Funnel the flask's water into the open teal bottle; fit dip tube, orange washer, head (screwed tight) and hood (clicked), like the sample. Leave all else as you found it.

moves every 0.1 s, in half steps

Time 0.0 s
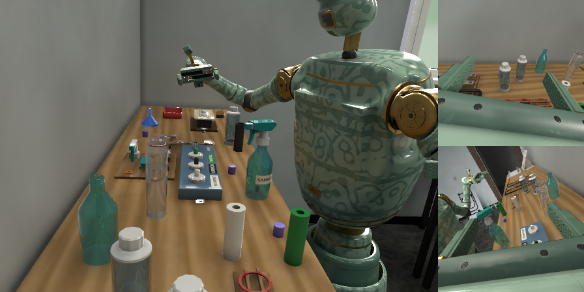C518 R485532522511506401402520490110e539561601 L560530325400507506507516598110e639578367

hold
R502494500 L502492500e510490501
R504480502e498492496 L504478502e524470501
R504462502500500502500e498480492 L504462502e534450502
R504450502e496466494 L504450502498500502500e534436500
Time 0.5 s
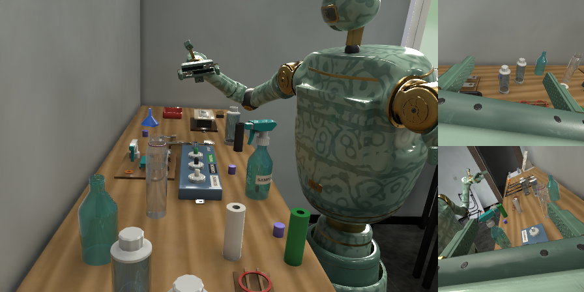C518 R485526522511506401402519490110e538559600 L560524325400506506507516598110e643572367

R502442500e496454498 L502442500e530432498
R500448500e498452500 L500446500e524436497
R500454500e500454500 L500454500e520442499
R500458500e502456500 L500458500e518446501
R500460500e502458500 L500460500e516448501
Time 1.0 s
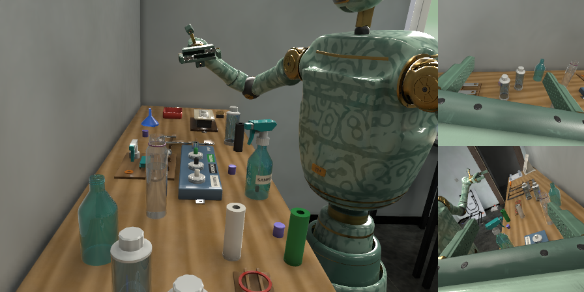C518 R486513522511506401402519490110e538547600 L560511325400506506507517598110e649556366

R498462500e502456500 L500462500e516446501
R498470500e504458500 L498470500e518448503
R498484500500500498500e504474498 L498484500500500498500e514462503
Le508484500
L498502498
